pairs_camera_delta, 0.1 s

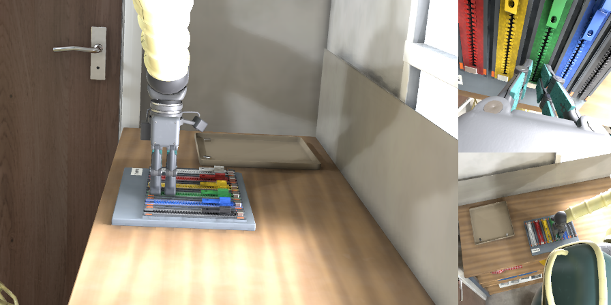R -135 64 1559, -6 96 26, 6 26 -96, 19. Base. Camera 509, 6 -96 -26

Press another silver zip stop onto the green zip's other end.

position x=-3 y=+2 z=+0 grip=-19 | base forward=+0 left=+0 turn_left=+0.0
